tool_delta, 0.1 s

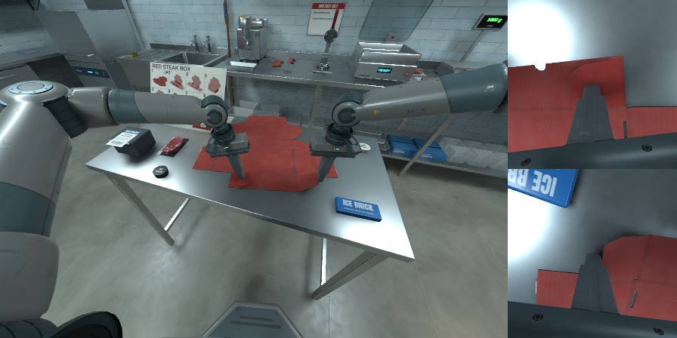R 239 454 412, 0 100 0, -100 -1 8, 0. L -48 466 435, 24 97 -1, -97 24 8, 0. Base. Head 4 45. Camera 487, 0 71 71, 100 0 0

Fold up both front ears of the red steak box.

R499530470500500500501 L500500507500500500501 B500500500
